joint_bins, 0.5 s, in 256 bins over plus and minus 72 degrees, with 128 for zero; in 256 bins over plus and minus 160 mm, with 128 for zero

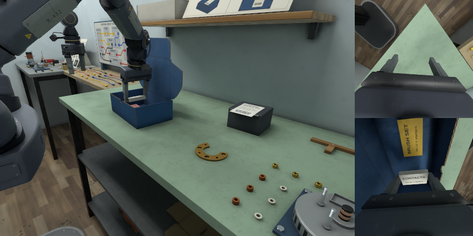R joints -10 54 19 81 -29 53 -49, 521 21 81, 0 20 -98, -100 -1 0, 75. L joints 47 14 34 108 -32 59 -43, 386 361 152, 0 0 -100, 71 71 0, 85. Torso joints 545. Base. Camera 171 -731 315, 55 74 -38, 80 -60 0

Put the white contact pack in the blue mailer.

129 137 124 129 125 118 128 165 128 128 128 128 128 128 128 196 128 128 128 128
